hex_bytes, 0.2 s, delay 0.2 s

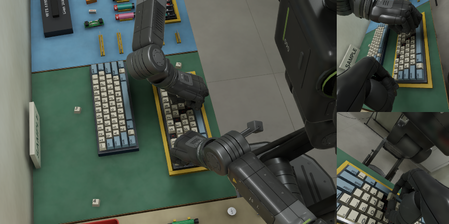R 44 1065 780, 0 100 0, 99 0 13, 5, tips 17 32 107, 18 60 108, 6 43 72, -10 40 64, -21 40 58. L 53 1040 588, 0 100 0, 64 0 -77, 0, tips 21 -44 80, 17 -47 124, 6 -44 74, -10 -40 66, -23 -39 60. Base. Camera 1115, -1 82 58, 100 1 0

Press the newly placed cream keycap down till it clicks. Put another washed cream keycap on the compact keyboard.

8008008007FF8007F1F758008008008008008008008008008008008008008008008037FA7FF800800800FFF800800800800800800800800800800800800800800800800800800
